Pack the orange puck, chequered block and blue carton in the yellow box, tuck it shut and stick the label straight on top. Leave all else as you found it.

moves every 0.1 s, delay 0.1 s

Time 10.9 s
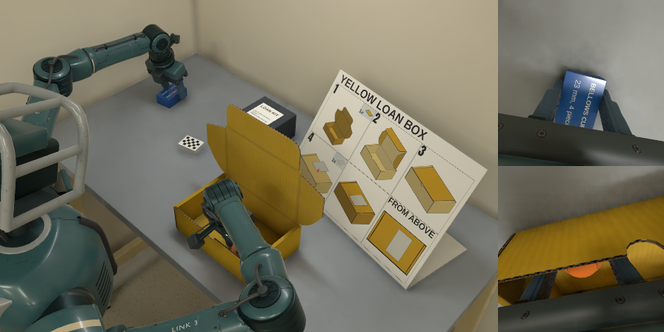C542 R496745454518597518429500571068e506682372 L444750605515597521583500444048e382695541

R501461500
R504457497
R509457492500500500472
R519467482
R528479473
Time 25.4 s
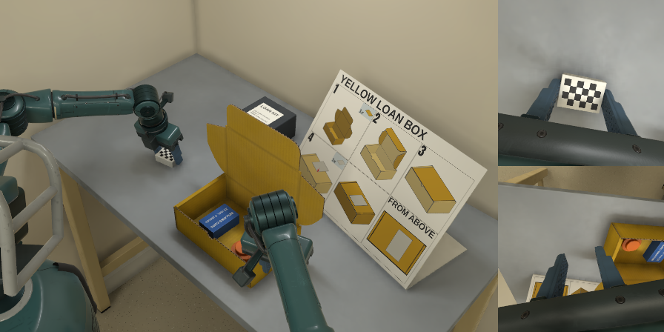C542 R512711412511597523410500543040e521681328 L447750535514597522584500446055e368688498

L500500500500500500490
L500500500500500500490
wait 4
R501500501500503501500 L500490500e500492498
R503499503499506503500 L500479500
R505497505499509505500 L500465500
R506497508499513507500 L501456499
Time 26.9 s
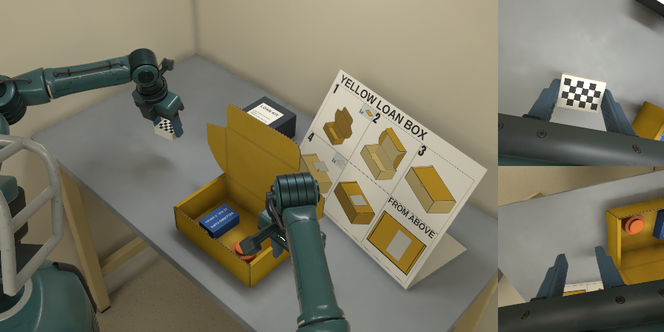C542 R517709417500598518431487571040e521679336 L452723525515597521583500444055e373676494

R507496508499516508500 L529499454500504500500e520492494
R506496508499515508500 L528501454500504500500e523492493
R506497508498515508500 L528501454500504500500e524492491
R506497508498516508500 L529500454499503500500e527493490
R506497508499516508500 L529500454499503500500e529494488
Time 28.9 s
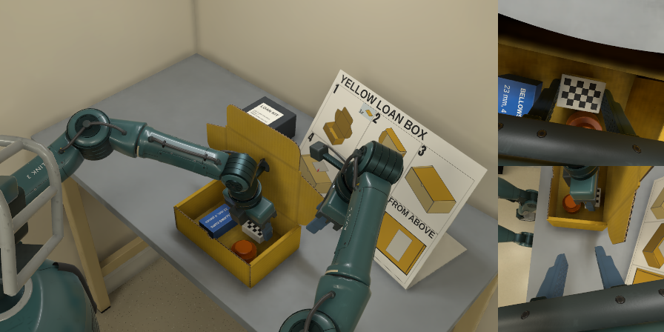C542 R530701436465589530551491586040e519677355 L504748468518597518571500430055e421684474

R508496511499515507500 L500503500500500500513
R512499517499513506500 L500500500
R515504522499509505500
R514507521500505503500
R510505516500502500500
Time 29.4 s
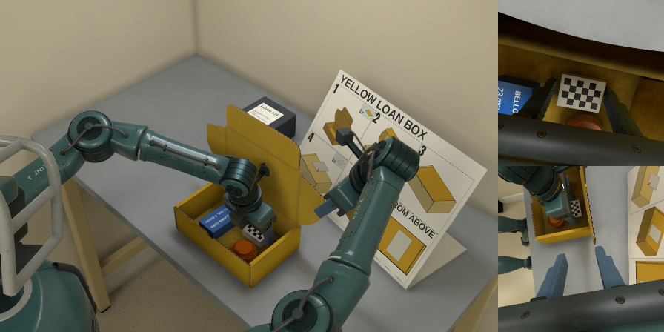C542 R536701445461585537570501572040e517679367 L504750468518597518571500430068e421684474

R506503509
hold
hold
hold
L500490500
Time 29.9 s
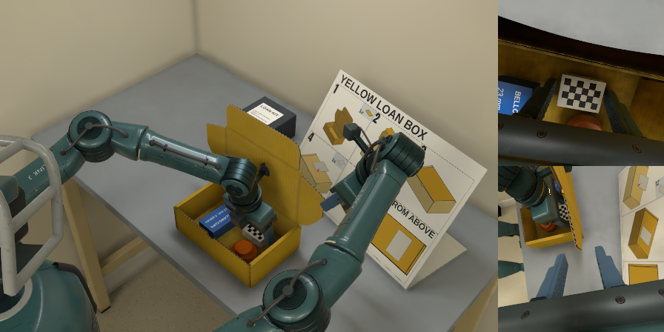C542 R538702448462585537570500571040e515679371 L504749468518597518571500430068e421684474

L500479500
L500465500e497483495
L499456501e495479494
L495454503500504499500e490479499
L491460507500509498472
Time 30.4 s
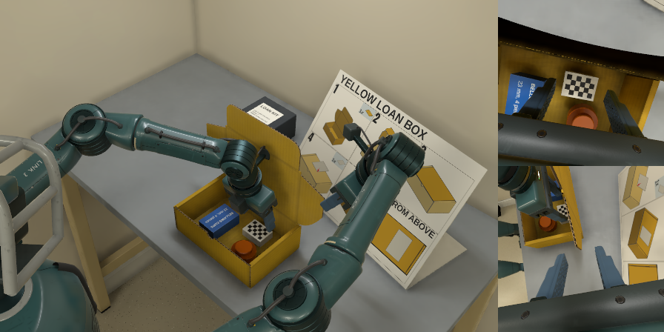C542 R538702448462585537570500571040e515679371 L503733468519597518570500429068e418675472

L486472511500513497500
L482484512500516497500
L480489513500518497500
L481489513500518496500
L481489513500518496500
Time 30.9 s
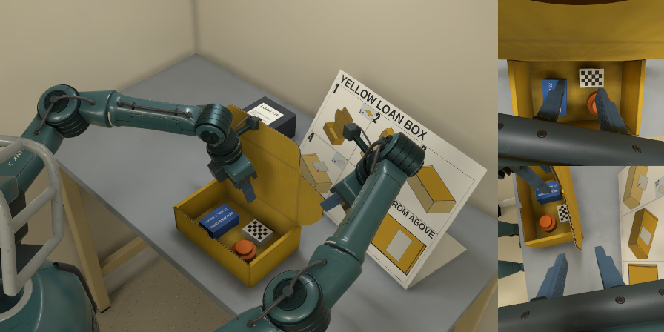C542 R538702448462585537570500571040e515679371 L494720474529595512547496412040e403673483

L481490513500518497500
L481490513500518497500e472503514
L481489512500518496500
L480489512500518496500
L480490513499518497500
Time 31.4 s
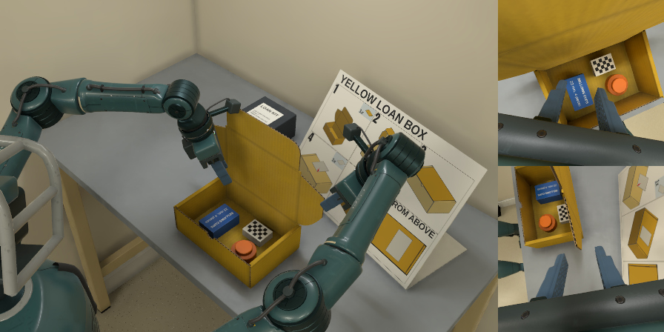C542 R538702448462585537570500571040e515679371 L484714481538592500514494401040e387676491

L482489515499518497500
L484489515500518497500
L485489516500518496500
L485490517500518496500
L487490519500518496500e491505503
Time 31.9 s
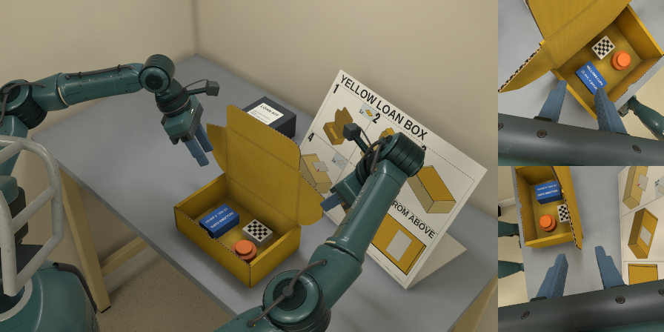C542 R538702448462585537570500571040e515679371 L474708490542590486479494402040e378681495

L488489520500518496500
L489489521500518497500
L490490521500518497500
L492490521501518496500
L493490522501518496500
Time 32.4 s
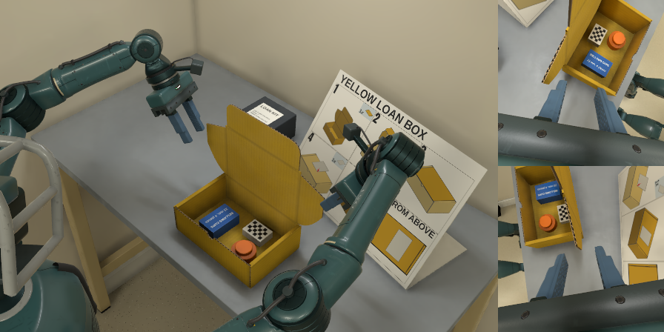C542 R538702448462585537570500571040e515679371 L468702501541587471447497415040e379683496

L500494525500515497500
L509500525500512498500
L514504519501507499500
L515506512
L510504506
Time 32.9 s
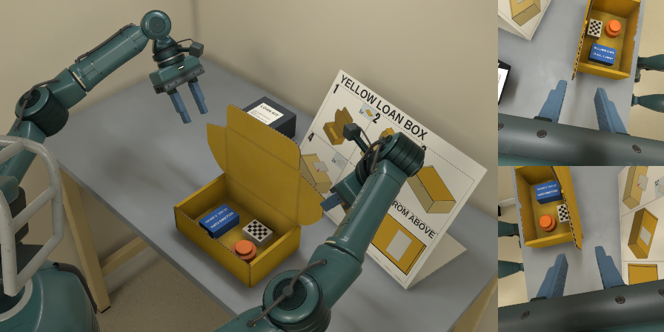C542 R538702448462585537570500571040e515679371 L470701512537585462429500429040e395683491

hold
hold
hold
R496506503500500500497 L503507497500500500497
R493514506 L506514493500500500497
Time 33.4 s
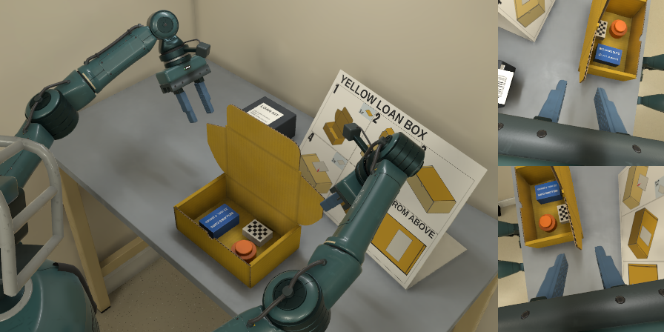C542 R538702449462585537570500571039e516680371 L472702513537585463430500429040e396684491

R491519508500500500497e505504493 L509519491500500500497e494508505
R489521509e504504494 L510521491e494508505
R491517508500500500497 L508519491499500499496
R494514507 L506514494
L503507497500500500500
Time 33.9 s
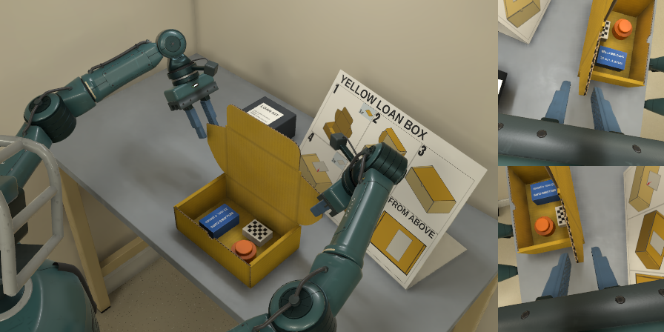C542 R533712453462585537570500571030e518683369 L477712509538585462430500429030e394688493

R499502501
hold
R500500500500500500497 L500499500500500500497
R500500500500500500497 L500500500500500500497
R500500500500500500497 L500500500500500500497
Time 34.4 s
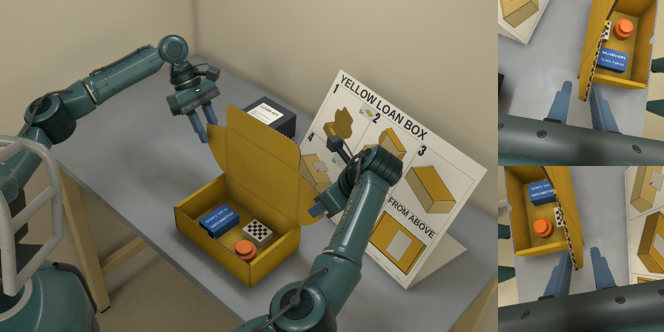C542 R533713454463585537570500571027e518683369 L477713508537585463430500429027e394688493

hold
R500500500500500500497 L500500500500500500497
hold
R500500500500500500497 L500500500500500500497
hold
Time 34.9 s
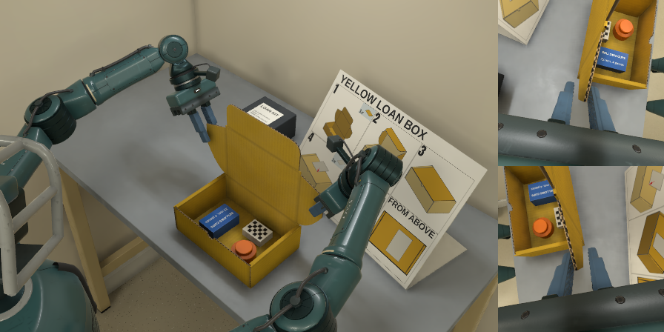C542 R533713454463585537570500571018e518683369 L477713508537585463430500429018e394688493

R500500500500500500497 L500500500500500500497
hold
R500500500500500500497 L500500500500500500497
hold
R500500500500500500497 L500500500500500500497
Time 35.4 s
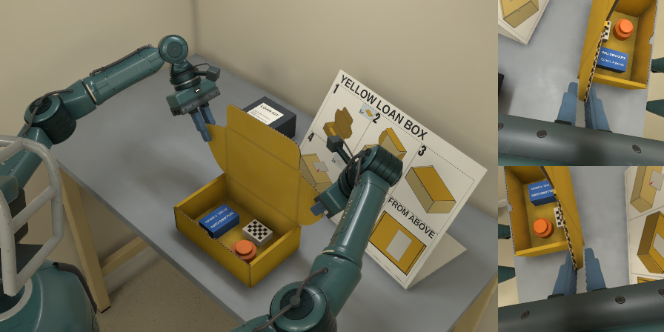C542 R533713454463585537570500571012e518683369 L477713508538585463430500429012e394688493

hold
R500500500500500500497 L500500500500500500497
hold
R500500500500500500497
hold
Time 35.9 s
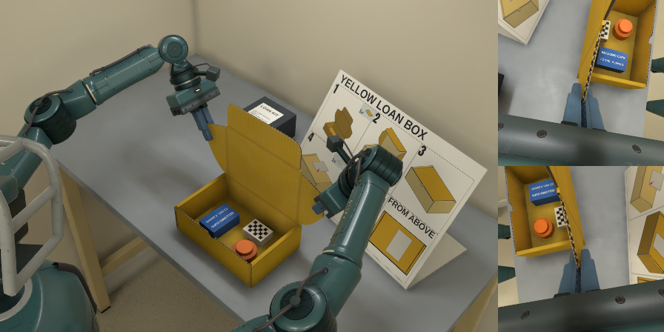C542 R533713454462585537570500571003e518683369 L477713508537585463430500429003e394688493

hold
R499500499500503500506 L500500499500497500500
R498500498500507500500 L499500498500493500500
R496500497500511500500 L497500496500489500500
R494500497500514500500 L496500495500486500500
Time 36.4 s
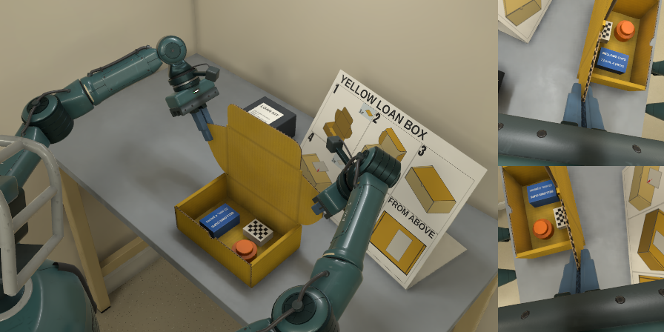C542 R532713453467585541577500564002e519682363 L476713507541585467437500422003e389689495

R493500496500516500500 L496500494500484500500
R493500496500517501500 L497500493500483500500e476496504
R492501496501517501500 L497500492500482499500e477494503
R491501497501517500500 L497500492500482499500
R491501498501517500500 L497500492500483499500
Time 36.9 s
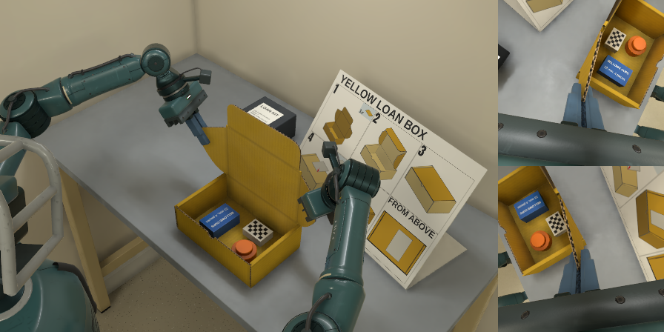C542 R529713451480585550592499539003e521679350 L474713504550585481462501407003e376687497

R491501498500517500500 L498500492500483499500
R491501498500517500500e495487489 L499500491500483500500
R491501499500517500500e494485491 L499500491500483500500
R491502499501517500500 L499501491501482499500
R491502500501517500500 L500501492501482499500
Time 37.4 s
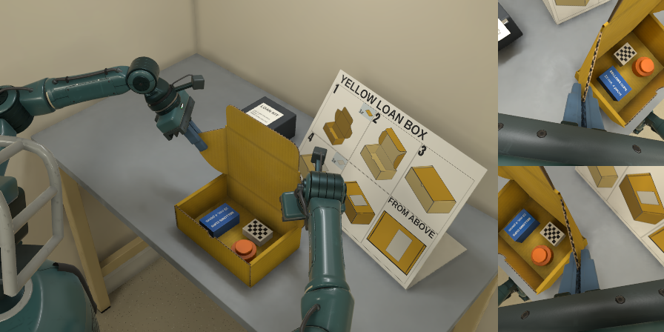C542 R524713449501583555600497503003e518672344 L473713499555584501499503400003e369684497

R491502500501517500500 L500501492500483499500
R491502500501517500500 L500502492500483499500
R491503501501517500500 L501502491501483498500e502488496
R491503501501517500500 L501502491501483498500
R491504501501517500500 L501502492501483498500
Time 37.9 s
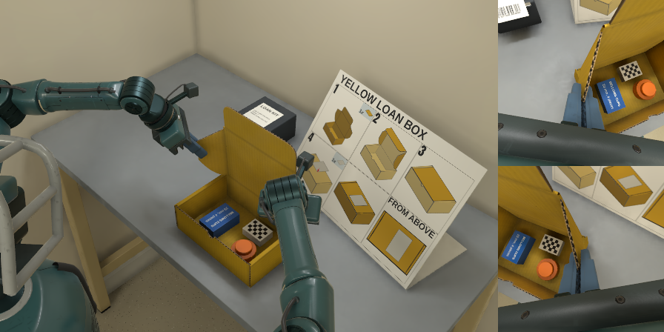C542 R520714449519581556596496473003e514664344 L473714495555581519528503404003e369679495

R491504501502517500500e487482510 L502503492501483498500
R491505501502517500500e486483512 L502503492501483497500
R491506501503517500500e491490513 L501504492501483496500
R491506501503516500500e496497514 L501504492501484495500
R491507501504516499500e495496515 L501505491502484495500
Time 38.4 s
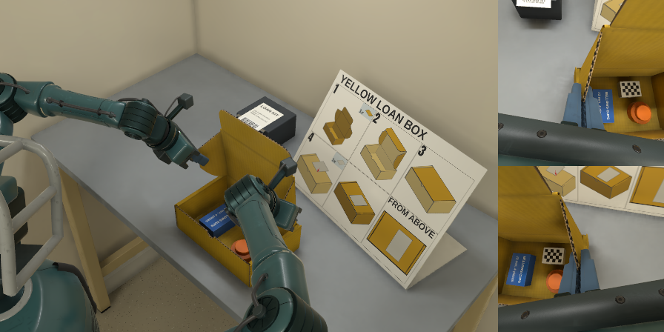C542 R515715450539576552582497443003e508656350 L474715490551577539558502419003e375674493

R490510500506515498500e492494515 L500508491503485493500
R490513498508513496500 L498510491505487491500
R491516496510508494500e500502510 L496513492507492490500
R493518494511504491500e509512508 L495516493509496489500
R494520493511501490500 L494517495511499489500e504506502
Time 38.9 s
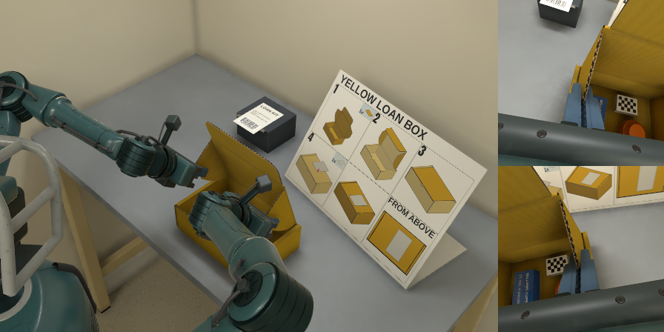C542 R510720448559558556568502426003e506656356 L472721485555559559574497433003e380674492

R496520494510499489506 L494518496512501490500e505508503
R498520495509498489500 L495517498512502491500e507512504
R499519496508497490500 L496516498511502492500e509513503
R500515497505498493500 L497512499508501495500
R500511498503499496500 L498508500505501497500
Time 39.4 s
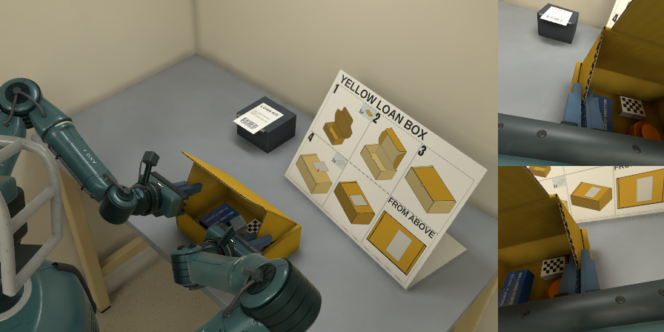C542 R508728446567534567571500429003e509663364 L470728483566534567571499430003e383680494

R501507499 L499504500503500499500
R501505500500500500500
hold
R501503500 L501501501
L501501501499500501521
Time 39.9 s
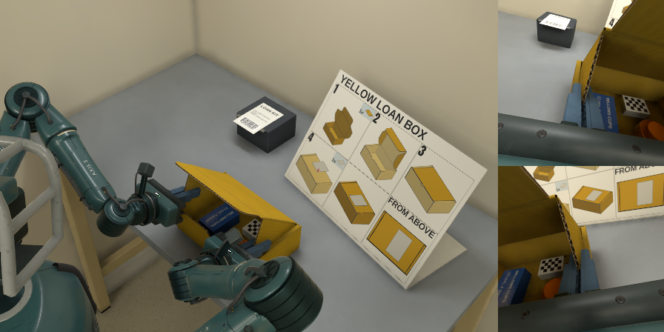C542 R507729446567530568571500430003e509664365 L469729483567531567571500429003e384681494

hold
hold
hold
L499499499
L494496494498501502500
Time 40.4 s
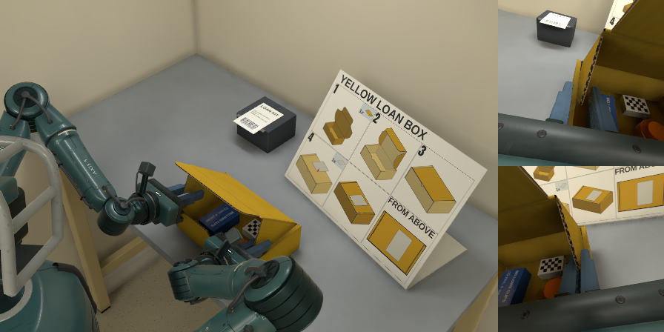C542 R507729446567530568571500430003e509664365 L469730483567532567571500429024e384681494

L487493488497503504500
L479490483496507505500e473488501
L475489483495511506500e459489501
R501502500499500501500 L479491494496514505500e445499503
L486495507498517503500e436512502
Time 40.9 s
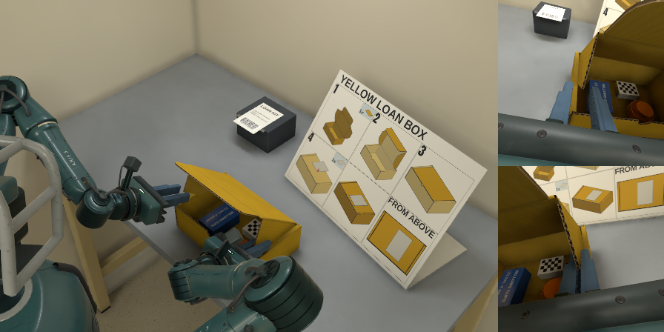C542 R507729446567531568571500430003e510664365 L460725476572542556561501421024e366677495

L487497512499518501500e433520498
L485497510499518500500e434523493
L485497509499519501500e440526488
L486497510500519501500e448529486
L488495509502518499500e460528486
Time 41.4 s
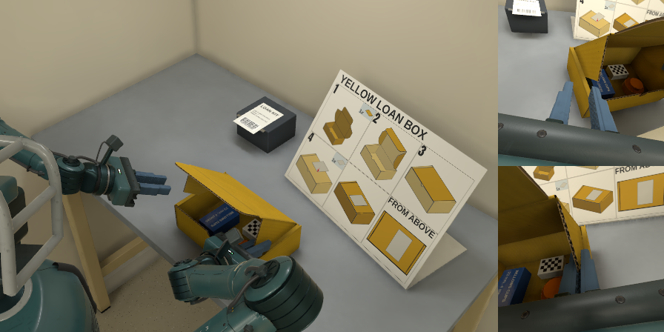C542 R507729446567531568571500430003e510664365 L452723482585545528531500405024e332690490

L491493508504518496514e470525487
L495491507506517494500e479521490
L498490506507515492500
L500491504508513492500
L500491504508511492500
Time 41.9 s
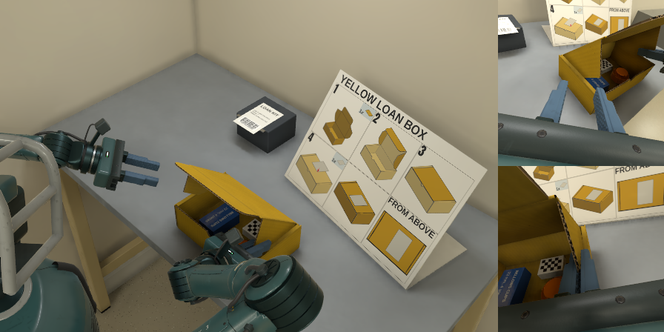C542 R507729446567531568571500430003e510664365 L448719486594535503501508400038e321700485

L500492503507511493500
L500493503506511494500
L500492503507511493500e499508502
L500492503508512492500e501509503
L500491502508513492500e504505504
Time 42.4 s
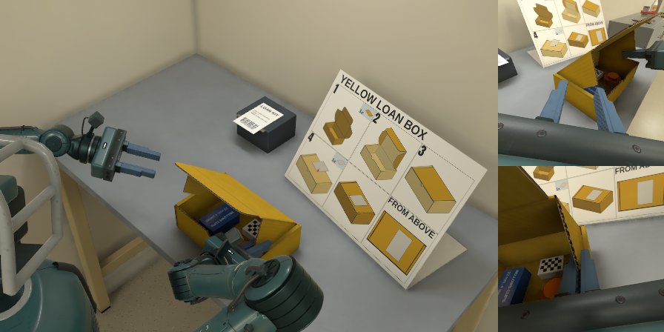C542 R507729446567531568571500430003e510664365 L448714488597522487482522404038e320704485

L501490501507512492500e506502505
L502492500506511493500e506502506
Re501501499 L502492500506510493500e507506505
Re501501499 L502493500506509493500e508511505
Re501501499 L501494500506509494500e509514506
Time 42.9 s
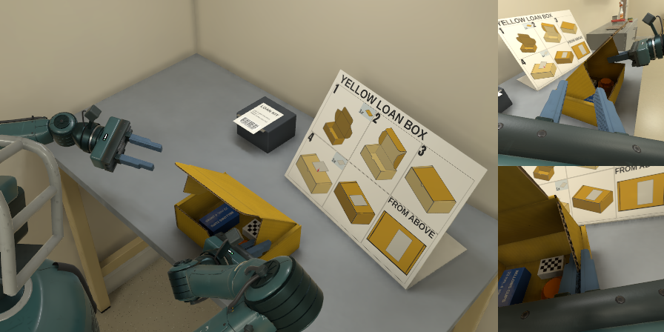C542 R507729446567531568571500430003e510664365 L449709488594512469467537413038e324706487

L501493499506510494500e510514505
L503492499506511493500e513514507
L504491498507513491500e518515509
L504491498508514491500e520517509
L504491498508514491500e523517509
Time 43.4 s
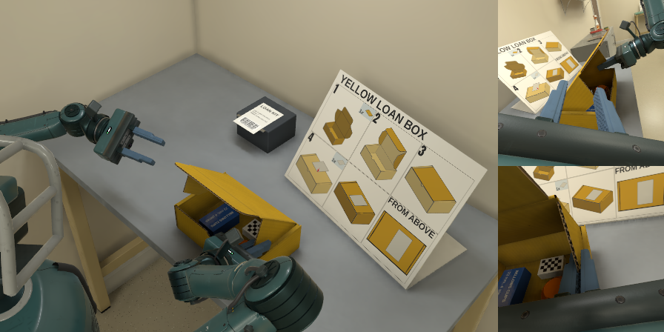C542 R507729446567531568571500430003e510664365 L450705487587504450456553428038e333715492

L504491497508514491500e525519508
L504491497508513491500e528521507
L508493493507512492500e530519506
L513494488506510494500e531516505
L515496485504506496500e525513503
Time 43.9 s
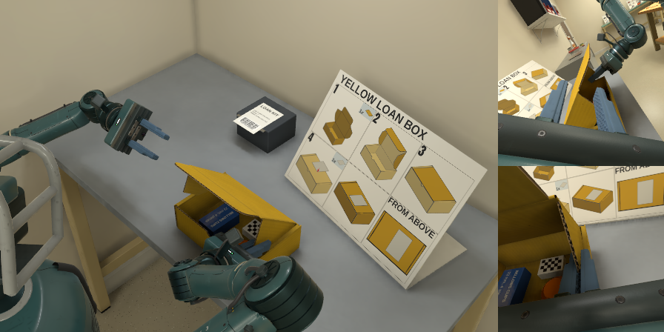C542 R507729446567531568571500430003e510664365 L453701485572500431450570449038e349725496

L514499486e516513500
L509500491
hold
hold
hold
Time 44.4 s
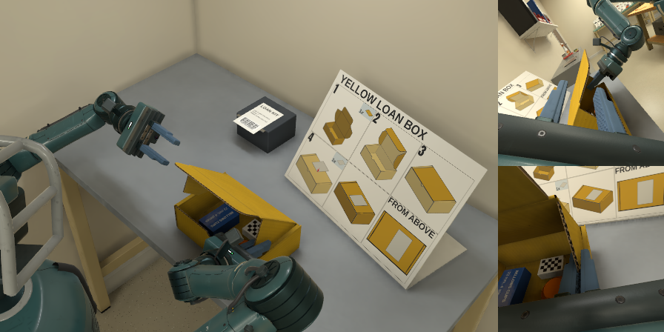C542 R507729446567531568571500430003e510664365 L458700480570500428450572452038e353728496

R501502500499500501490 L505501493e505506499
L511501487e511509499
L514500484e512508499
L514500485
L513500487
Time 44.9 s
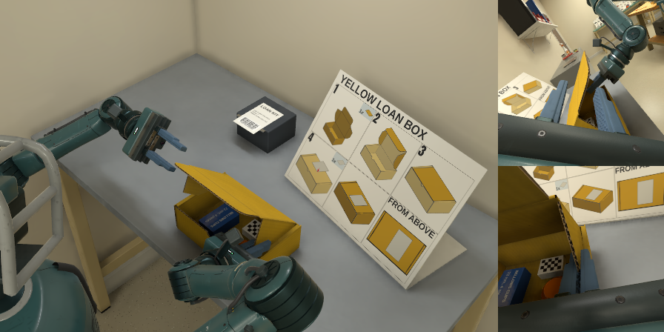C542 R507729446567531568571500430002e510664365 L463700474570500428450572452038e358731495

L511500489
L507500493
hold
hold
L500500501501500500462
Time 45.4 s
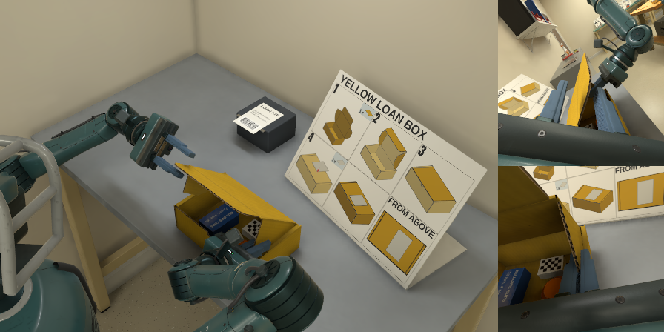C542 R507729446567531568571500430002e510664365 L466700471570500428450572452038e361732496

hold
hold
hold
hold
hold
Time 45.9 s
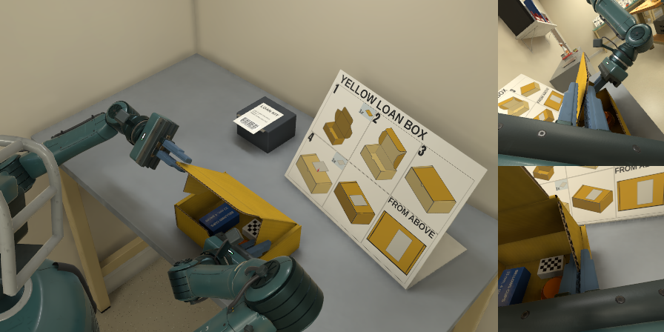C542 R507729446567531567571500430002e510664365 L466700470570501428450573453003e361731496

hold
hold
R501502501500500500522
hold
L500500501499499499500
R501500500
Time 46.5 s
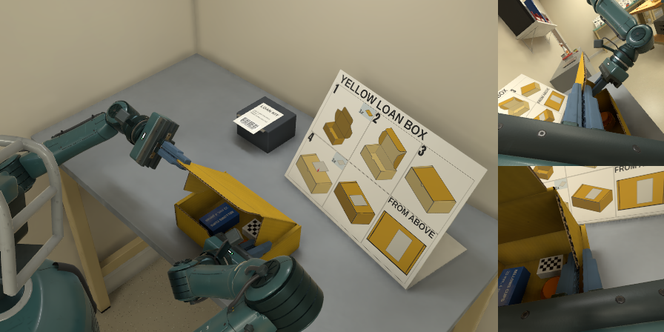C542 R507730446567531567571500430016e510664365 L466700471570500429451573452002e361732496

R501500500
hold
R500500500499500501500
R498498498497499502500
R495497495496498504500
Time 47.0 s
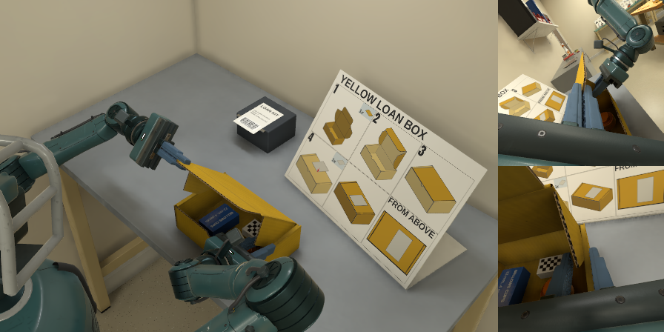C542 R507729445566534567571500430024e510664364 L466700471570500429451573452002e361732495

R491496491493498508500e502494479
R488493489490498510500e504495473
R487492487488497511500
R487493486487495512500
R492493485489492510500
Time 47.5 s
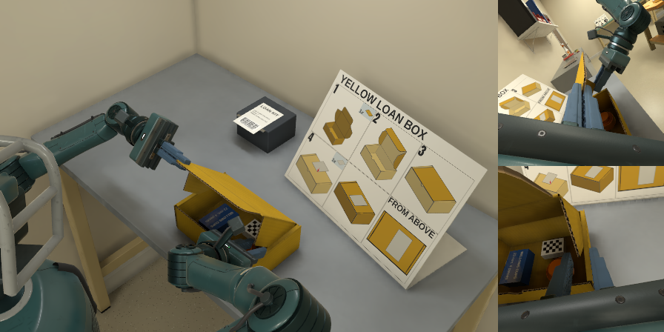C542 R501726439554557562575500434024e510660350 L466700471570500429451573452002e361732495

R500494484492488507500e508509456
R507495483495485504500e514523449
R511495482497483503500e513532447 L500501499501500500500
R513496483497482502500e510535450 L498505497503500498500
R515496486497483502476e505533459 L496510495505500496500
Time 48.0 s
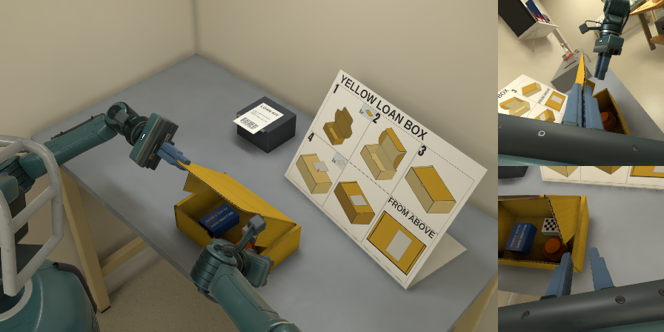C542 R505723429531568567591501457024e516672324 L466701470570500429452574453002e360732495

R521495499495485505500e503520480 L493516492508500492500
R528494515494487507500 L490522490511500490500
R532494528493491509500 L489526490512500488500
R532495534493494509500 L490528491513500487500e485514491
R531495537493495509500 L491528492513501488500
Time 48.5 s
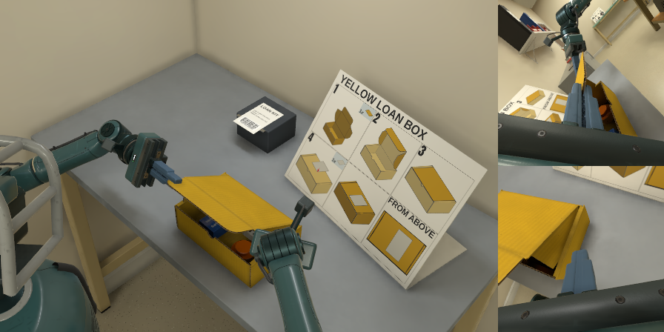C542 R520720438507578562597511476000e519676328 L461712465570500429470590469002e353739491

R529496539492495510500 L493526493512500489500
R518500543492495511500 L495521495509500492500
R505506547492495511500 L497513497505500495500
R492511546492495511500 L499502500501500500500
R483514545493495510500 L502492503496500504500
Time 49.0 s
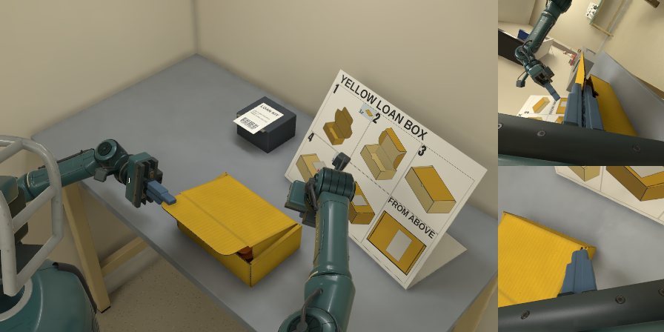C542 R525722462483586548594528484000e519679361 L458720463570500429481596482002e349744488

R479515544493496509500 L505483505492500508500
R478515543493496509500 L507477507490500511500
R478515538495497508500 L509474509488500512500e511481512
R479515531497498505500 L510474510488500513500e512481511
R480514525498499502500 L510475510488500513500e514484509
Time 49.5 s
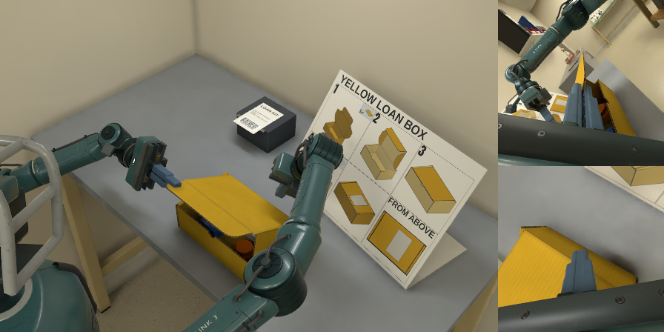C542 R512730483466587536590541487000e505689392 L462708467570500428463585464002e355737493

R480515521 L510478510489500512500e513486508
R480516518500500500500 L508484508492500509500
R482514515 L506489505495500505500
R485509508 L503495503497500502500
R489504500 L500498501
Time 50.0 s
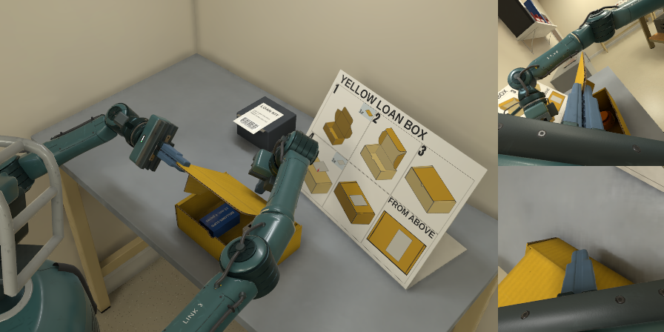C542 R502738492465587535590542487000e498694400 L466701471570500429451573452002e361732496

hold
R499500499
hold
hold
L500501499503500498500
L500502499505500495500
